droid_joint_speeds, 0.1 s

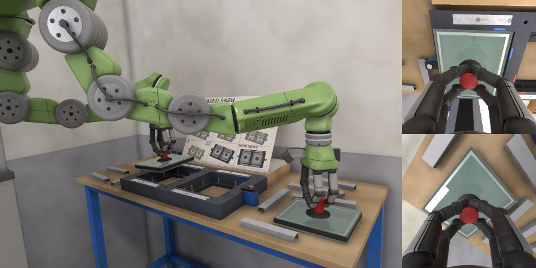R joints 48 25 38 34 139 120 47, 450 -602 52, 0 0 -100, 71 70 0, 0, tips 19 -7 146, 18 6 146, -18 6 145, -18 -6 146. L joints -31 -10 77 45 122 145 -118, 459 -28 125, 0 1 -100, -1 -100 -1, 0, tips 19 7 145, 18 -6 146, -18 -6 145, -18 6 145. Torso joints 712. Base. Camera -238 -819 351, 75 64 -16, 64 -76 -7

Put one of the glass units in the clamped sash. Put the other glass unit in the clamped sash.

[0.00, -0.01, 0.01, 0.01, -0.01, 0.01, 0.00, 1.00, 0.000, 0.000, 0.000, 0.000, 0.000, 0.000, 0.000, 0.000, 0.000, 0.000, 0.000, 0.000, -0.15, 0.18, -0.32, 0.06, 0.14, -0.18, 0.29, 1.00, 0.000, 0.000, 0.000, 0.000, 0.000, 0.000, 0.000, 0.000, 0.000, 0.000, 0.000, 0.000, 0.000, 0.000, 0.000, 0.00]
